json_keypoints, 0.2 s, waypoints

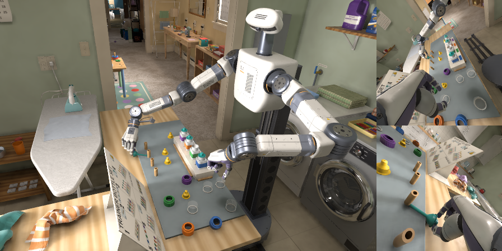R 718 -126 30, 12 13 -99, 42 89 16, 11, tips 15 29 124, 15 65 125, 7 44 74, -10 40 66, -22 39 60. L 450 385 228, -1 0 -100, -28 96 0, 16, tips 15 -25 124, 15 -68 125, 7 -43 74, -10 -41 66, -21 -39 60. Base. Camera 850 1027 866, -32 -80 -50, -94 35 4
{"right": {"points": [704.5, -141.4, 148.3, 711.9, -139.7, 27.6, 724.8, -112.5, 32.7], "thumb": [15.1, 28.6, 124.4], "index": [15.1, 64.6, 125.1], "middle": [6.7, 43.6, 74.3], "ring": [-9.9, 40.2, 66.1], "little": [-21.7, 39.2, 59.6]}, "left": {"points": [450.8, 385.4, 347.7, 444.7, 402.6, 227.7, 454.8, 368.2, 227.6], "thumb": [14.6, -25.1, 124.3], "index": [15.2, -68.4, 125.2], "middle": [6.5, -43.4, 74.2], "ring": [-9.7, -40.7, 65.5], "little": [-20.9, -39.1, 60.0]}, "base": [0.0, 0.0, 0.000]}

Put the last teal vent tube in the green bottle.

{"right": {"points": [699.5, -139.8, 144.4, 707.2, -138.9, 23.7, 719.8, -111.3, 28.6], "thumb": [15.2, 28.4, 124.4], "index": [15.6, 64.9, 125.2], "middle": [6.5, 43.7, 73.9], "ring": [-10.0, 41.0, 65.8], "little": [-20.9, 38.8, 59.3]}, "left": {"points": [449.7, 385.0, 347.9, 443.7, 402.2, 228.0, 453.7, 367.9, 227.9], "thumb": [14.7, -25.2, 124.4], "index": [15.2, -68.0, 125.1], "middle": [6.5, -43.5, 74.5], "ring": [-9.7, -40.7, 65.1], "little": [-20.7, -39.2, 60.0]}, "base": [0.0, -0.7, 0.000]}
